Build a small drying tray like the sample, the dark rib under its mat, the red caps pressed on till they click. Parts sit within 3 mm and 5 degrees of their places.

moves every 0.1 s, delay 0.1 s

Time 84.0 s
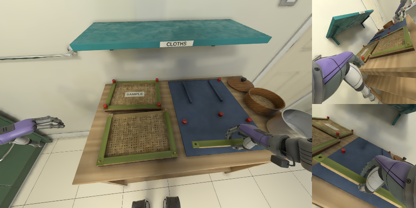C550 R579612289483598501492497600021t515527624i524563625m507563625r490542557e622512222 L385608295524594524435534433092t515507625i521400626m504400625r488399622e396586212 E495550

R486495511r500501499
R471490522
R456492532500500500500
R447497536
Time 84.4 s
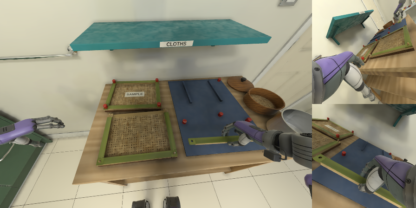C550 R571609295483598501493497600021t515527624i524563625m507563625r490543556e623518230 L385608295524594525435534433092t515507625i521400626m504400625r488399622e396586212 E495550

R443500532501499500500
R443500526
R443499521e483564542
R444499517501500499500e475559544
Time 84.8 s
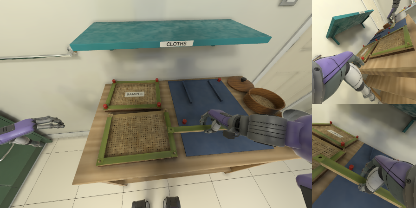C550 R548609307483598502492497600021t515527624i524563625m507563625r490543556e620544247 L385608295524594524435534433092t515507625i521400626m504400625r488399622e396586212 E495550

R444499515e468554544
R444500516501499500500e461549543
R445501518501499500500e456542542
R444500519e451536541
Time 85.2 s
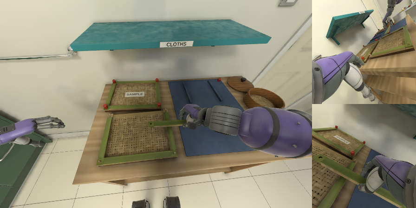C550 R525610314483599502491496599021t515527624i524563625m507563625r490543556e605565265 L384608295524594524435534432092t515507625i521400626m504400625r488399622e396587212 E495550

R444499520e448529538
R444500521501499500500e446522535
R443500523e444517532
R443500524e443511529
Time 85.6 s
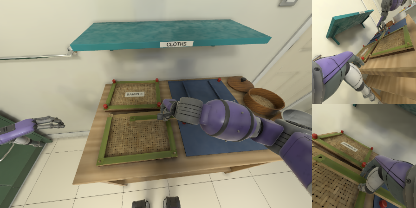C550 R502610323484599503490495599021t515527624i524563625m507563625r490543556e582575280 L385608295524594524435534432092t515507625i521400626m504400625r488399622e396587212 E495550

R445499524501500500500e445506524
R447501523501499500500e447503520
R455508519e456503512
R467515514e469504505
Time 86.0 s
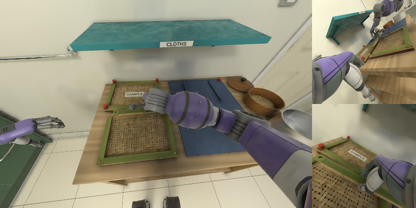C550 R479610333484599503489495599021t515527624i524563625m507563625r490543556e561577289 L385608295524594524435534432092t515507625i521400626m504400625r488399622e396586212 E495550

R483513508
R495508503501500501500
hold
R501501500
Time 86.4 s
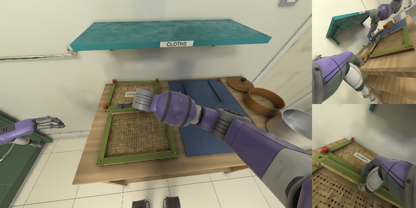C550 R473614335484599504489494599021t515527624i524563625m507563625r490543556e557578289 L385608295524594524435534433092t515507625i521400626m504400625r488399622e396586212 E495550

R500500500
hold
hold
R500501499
R500502498
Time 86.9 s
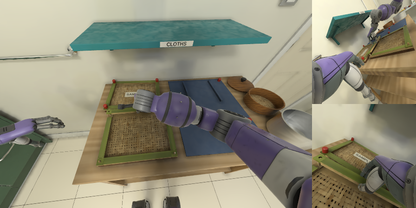C550 R473615335484599504489494599021t515527624i524563625m507563625r490543556e557578289 L385608295524594525435534433092t515507625i521400626m504400625r488399622e396586212 E495550

R500504497500499500500
R500505497
R500505498
R500505500
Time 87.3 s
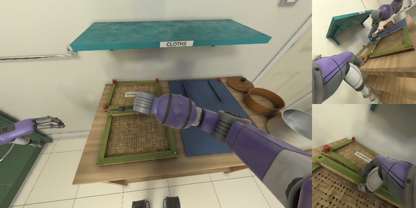C550 R473617334484599504488494599021t515527624i524563625m507563625r490543556e557579288 L385608295524594525435534433092t515507625i521400626m504400625r488399622e396586212 E495550

R500505501t500517496m499489496r500501500
R500505501
R500505501
R501505501
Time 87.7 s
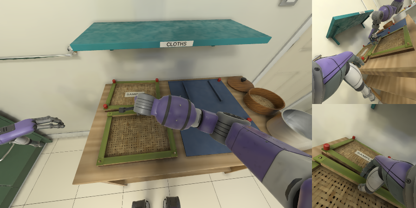C550 R473619335484599504488494599021t515526625i524563625m506562625r490544556e557580287 L385608295524594525435534433092t515507625i521400626m504400625r488399622e396586212 E495550

R501505500
R501506500
R500505500
hold
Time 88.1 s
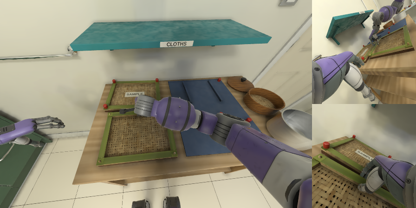C550 R473621335484599504488494599021t515526625i524563625m506562625r490544556e557580287 L385608295524594524435534433092t515507625i521400626m504400625r488399622e396586212 E495550

hold
hold
R500501500t500509498i500497499m500495498
Rt501500500i500499500m500499500
R500501500t500499500i500501500m500501500
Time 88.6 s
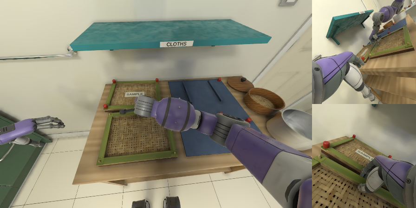C550 R473621335484599504488494599022t515525625i524563625m507562626r490544556e557581287 L385608295524594525435534433092t515507625i521400626m504400625r488399622e396586212 E495550

R500500500t500499500i500502500m500502500
R500491500t500499500i500502500m500503500
R503480499t500498500i500503500m500503500
R513470497500499499500t500496500i500505500m500507500r500498504e514487508
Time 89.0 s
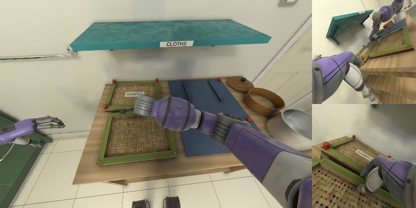C550 R473617334484599504488494599027t515524625i524566625m507565626r490544556e557580287 L385608295524594524435534433092t515507625i521400626m504400625r488399622e396586212 E495550

R528470495499497498500t500498499r500497506e527484506
R544479492499495497500t500500499i500503500r500497507e542486498
R556492489499494496500t500501500r500499505e553488488
R562499487499494495500t500501500r500500504e558487481
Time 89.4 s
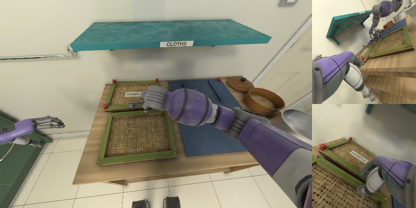C550 R490609331487599502482495598034t515522624i524570625m507571626r490540564e573574286 L385608295524594525435534433092t515507625i521400626m504400625r488399622e396586212 E495550

R563500486499494494500e558483477
R562501486499494495500i500501500e556479473
R562500487499494495500e554475469
R561500488499494495500e550472466
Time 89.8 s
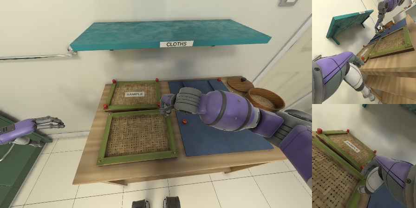C550 R515609325494600501474498596033t515523624i524571625m507571626r490540566e597566275 L385608295524594525435534433092t515507625i521400626m504400625r488399622e396587212 E495550

R559503488499494495500e545470464
R546513490500495496500
R531521494500497497500
R515519497
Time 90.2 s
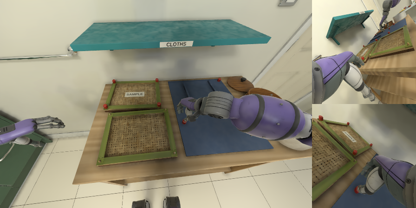C550 R535614321500600501467499594033t515523624i524571625m507571626r490540566e610557263 L384608295524594525435534433092t515507625i521400626m504400625r488399622e396587212 E495550

R505510500
R500503500
hold
hold
R500509499t500505500i500496500m500494499
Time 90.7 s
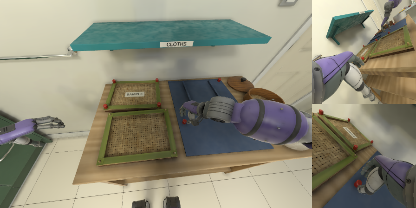C550 R537616321500600500467500594033t515523624i524571625m507571626r490540566e611557262 L385608295524594525435534433092t515507625i521400626m504400625r488399622e396587212 E495550

R501517499
R501519499i500496500m500494500
R500513500t500504500i500496500m500495500
R500507500i500496500m500495500
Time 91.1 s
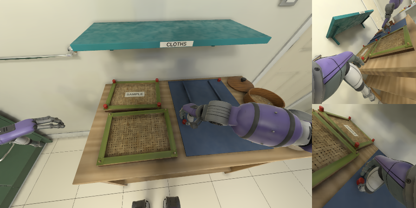C550 R537622321500600500467500594023t515527624i524567625m507565625r490540566e610560261 L385608295524594524435534433092t515507625i521400626m504400625r488399622e396587212 E495550

Rt500504500i500495500m500495500
Rt499504500i500495500m500495500
Rt499499500i500495500m499500500
R500501500t500503499i499499500m500498499
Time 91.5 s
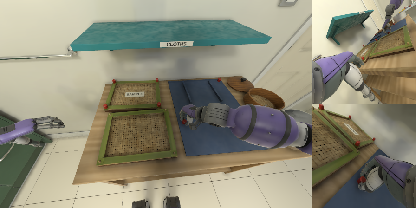C550 R537623321500600500467500594017t515529625i524562626m507560626r490540566e610560261 L385608295524594525435534433092t515507625i521400626m504400625r488399622e396587212 E495550

Rt501508498i499499499m500497498r500500499
Rt501510497i499499499m500496498r500500497
R500499500t501508498
R500493500t501508498i499497499r500500497
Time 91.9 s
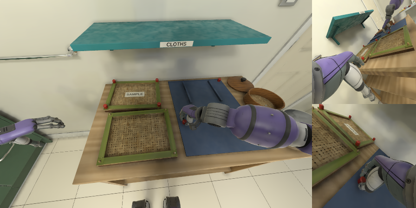C550 R537623321500600500467500594015t515531624i524562625m506560625r490540564e610560261 L385608295524594524435534433092t515507625i521400626m504400625r488399622e396587212 E495550

R500486501i499496499r500500497
R500481501
R500481500m500496498r500501497
R500487499
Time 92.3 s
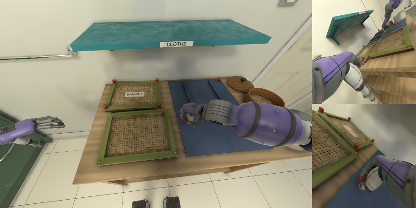C550 R537617321500600500467500594015t516531624i523562625m506560625r490541560e611558261 L385608295524594525435534433092t515507625i521400626m504400625r488399622e396587212 E495550

R500492500t500508498r500501497
Rm500495499
Rt500509498r500501498
Ri500495499
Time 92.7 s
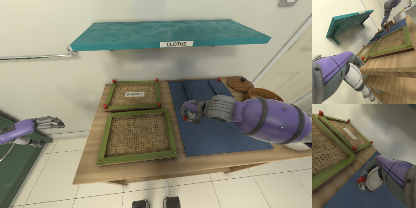C550 R537614321500600500467500594015t515531624i523562625m507560625r490542557e611557261 L385608295524594524435534433092t515507625i521400626m504400625r488399622e396587212 E495550

Rm499495498r500501499
R498499500500499500500t501510497
R488492501500497500500
R474486502500494500500i499495498e488504519
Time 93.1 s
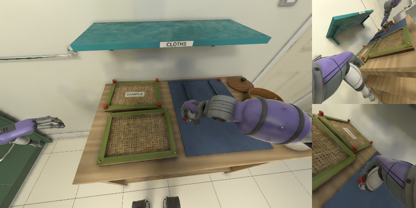C550 R536614321500600500466500594014t515531624i524562626m506560625r490543556e610557262 L385608295524594525435534433092t515507625i521400626m504400625r488399622e396587212 E495550

R457488504500491500500
R446495505500488500500
R439499506500487500500
R440500505500487500500
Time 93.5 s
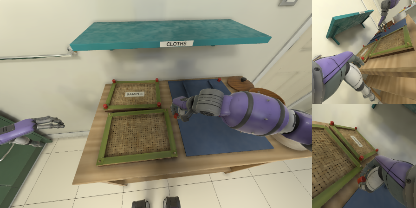C550 R518610322500600500453500588014t515531624i524562625m506560625r490543556e598564275 L385608295524594524435534433092t515507625i521400626m504400625r488399622e396586212 E495550

R440500505500487500500e455512532
R440500505500487500500e454507529
R440500505500487501500e452505526
R438500505500486501500
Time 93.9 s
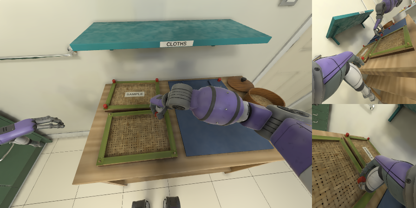C550 R493610325501600500437501578014t515531624i524562625m506560625r490543556e579568288 L384608295524594525435534433092t515507625i521400626m504400625r488399622e396586212 E495550

R439500505500486500500
R439499506501487500500
R441500505500487501500
R440500505500487501500e447493511
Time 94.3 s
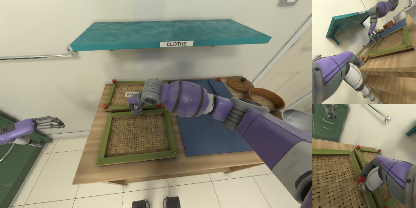C550 R468610327501600500423501564014t515531624i524562625m506560625r490543556e556568295 L385608295524594524435534432092t515507625i521400626m504400625r488399622e396586212 E495550

R441500505501487501500e446490508
R442500505501487501500
R448504504500489501500e450489500
R457508504500491501500e457485500
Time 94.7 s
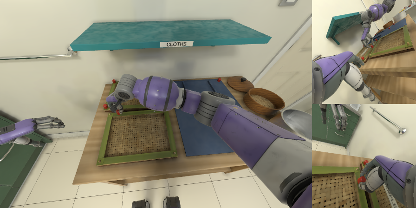C550 R443611329501600500413501549014t515531624i524562625m506560625r490543556e534564297 L385608295524594524435534432092t515507625i521400626m504400625r488399622e396586212 E495550

R476508503501495501500e476488501
R491505502e491493501
R500503501
R501501501500500500500
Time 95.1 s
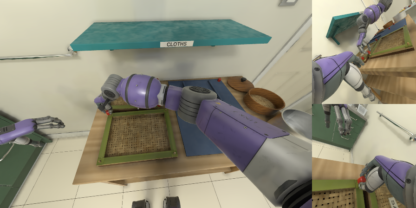C550 R434613330500600500410500543014t515531624i524562625m506560625r490543556e527560298 L385608295524594525435534433092t515507625i521400626m504400625r488399622e396586212 E495550

R501501501
hold
hold
hold
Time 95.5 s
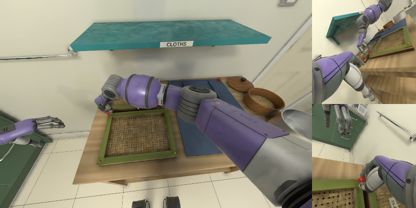C550 R434613330500600500410500543014t515531624i524562625m506560625r490543556e527560298 L385608295524594524435534433092t515507625i521400626m504400625r488399622e396587212 E495550

R500501500
R500503501e500497502
R500505501e500496502
R500506501e500496502
R500506500e500498500
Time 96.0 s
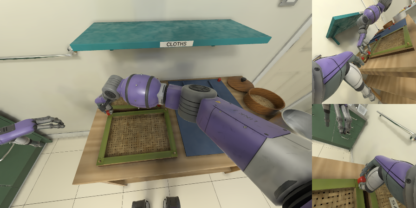C550 R434615330500600500410500543014t515531624i524562625m506560625r490543556e527559298 L385608295524594524435534433092t515507625i521400626m504400625r488399622e396586212 E495550

R500506500
R500504500
R500503500
hold
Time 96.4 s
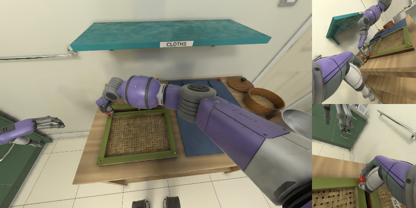C550 R434617331500600500410500543014t515531624i524562625m506560625r490543556e527559298 L385608295524594525435534433092t515507625i521400626m504400625r488399622e396586212 E495550

hold
Rt501507498m500496498
R500501500t500502500i500498500m500499500
Rt500499500i500501500m500501500
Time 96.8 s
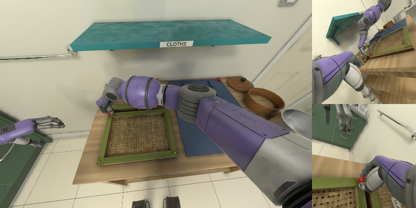C550 R434617331500600500410500543015t516531624i524562625m506560625r490543556e527559298 L385608295524594524435534433092t515507625i521400626m504400625r488399622e396587212 E495550

R500499500t500499500i500502500m500502500
R500493500t500499500i500502500m500502500
R499486501t500498500i500503500m500503500
R493486503t500495500i500505500m500507500r500499501
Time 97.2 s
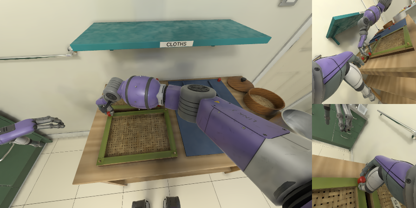C550 R434615330500600500410500543019t515529624i524564625m506562625r490543556e527558298 L385608295524594524435534433092t515507625i521400626m504400625r488399622e396586212 E495550

R487491505t500494500i500506500m500509500r500499505
R485497505r500499505
R489500504i499502500r500499505
R495505502r500499505
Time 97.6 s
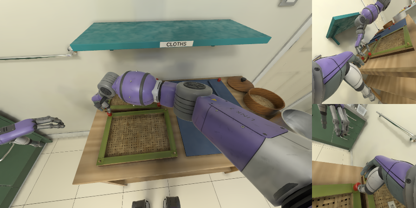C550 R429612332500600500410500543032t515524624i524570625m506571625r490542561e521556297 L385608295524594524435534433092t515507625i521400626m504400625r488399622e396587212 E495550

R499509501r500499504
R500510500m501500500r500499503
R501511500
R501511501
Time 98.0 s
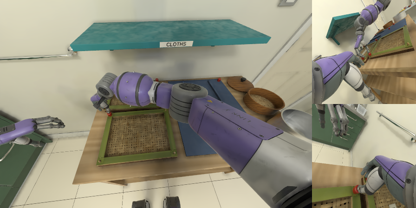C550 R428613333500600500410500543033t515523624i523570625m506571625r490540565e519557297 L384608295524594525435534433092t515507625i521400626m504400625r488399622e396587212 E495550

R501511501
hold
Rt500501501
R503509501t500498501i500503500m500503500
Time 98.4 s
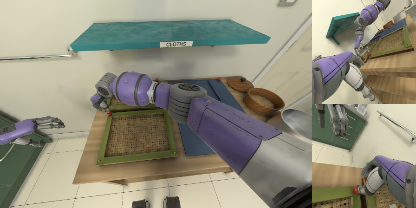C550 R428613333501600500410501543034t515522624i523570625m507571625r490540566e518557297 L384608295524594525435534433092t515507625i521400626m504400625r488399622e396587212 E495550

R511498501501502501500
R522487501501505501500t500496501i500503500
R541485501501510501500e549495515
R557491500500513501500t500499500
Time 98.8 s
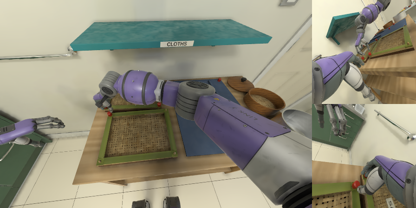C550 R437609333500600501413500549039t515519625i523574625m507574625r490540566e530556300 L385608295524594525435534433092t515507625i521400626m504400625r488399622e396586212 E495550

R566498500499515500500
R567500500499515500500
R568500500500516500500e562502495
R567501500500516500500
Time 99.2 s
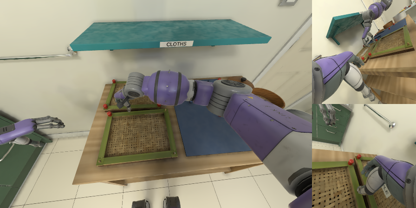C550 R464609333499600501426499567039t515520625i523574625m507574625r490540566e557558300 L385608295524594525435534433092t515507625i521400626m504400625r488399622e396586212 E495550

R567501500499515499500
R568501500499515499500
R568500500499515499500e553495478
R567500500499516500500e550492476
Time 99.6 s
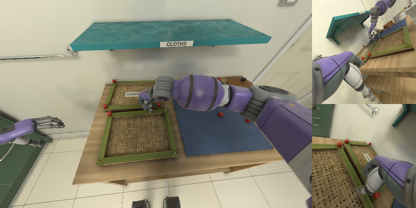C550 R492609333500600500442500581039t515520625i523574625m507574625r490540566e580557293 L384608295524594525435534433092t515507625i521400626m504400625r488399622e396586212 E495550

R567501500499516500500e548491473
R568502500500516499500e546491469
R567500501500515499500e542488467
R567500501500515500500e539486465
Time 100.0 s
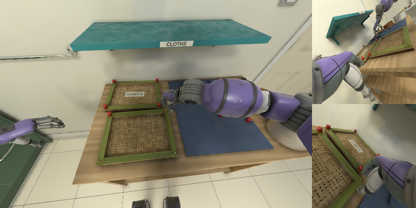C550 R520609333500600500462499592039t515520625i523574625m507574625r490540566e599553280 L384608295524594525435534433092t515507625i521400626m504400625r488399622e396587212 E495550

R567501500499516500500e536485464
R566500500500515499500e531484464
R566500500500515499500e527482465
R569500500500516500500
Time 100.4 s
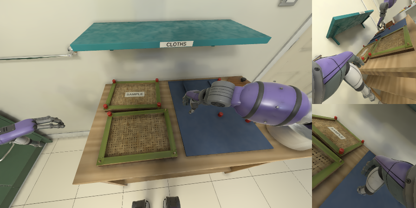C550 R548609333500600500483500599039t515520625i523574625m507574625r490540566e613546265 L385608295524594525435534433092t515507625i521400626m504400625r488399622e396587212 E495550

R567500500499516500500
R566500501500515500500
R565501501500515499500
R564503500500515499500
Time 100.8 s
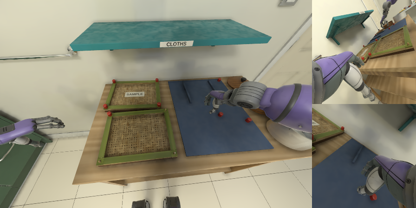C550 R576609333500600500505500600039t515520625i523574625m507574625r490540566e620539251 L385608295524594525435534433092t515507625i521400626m504400625r488399622e396586212 E495550

R550513500500512500500
R534522500500508500500
R518519500
R505509500
